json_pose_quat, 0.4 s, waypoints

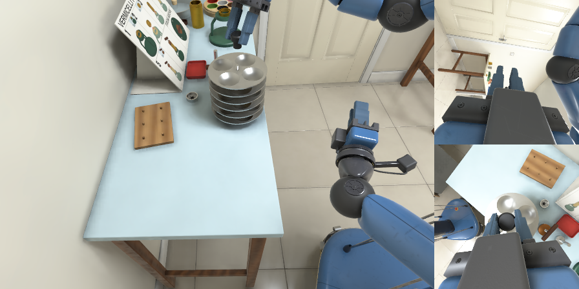R 667 -282 1089, 18 50 -85, 94 -34 0, 32. L 350 -197 1000, 0 -100 4, -2 4 100, 16. Base. Camera 482 305 1442, 26 -56 -79, -94 -34 -6
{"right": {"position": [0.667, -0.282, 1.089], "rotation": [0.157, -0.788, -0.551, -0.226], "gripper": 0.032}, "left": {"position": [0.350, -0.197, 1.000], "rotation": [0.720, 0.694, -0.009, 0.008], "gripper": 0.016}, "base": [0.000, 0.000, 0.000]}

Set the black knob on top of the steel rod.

{"right": {"position": [0.670, -0.286, 1.060], "gripper": 0.000}, "left": {"gripper": 0.054}}
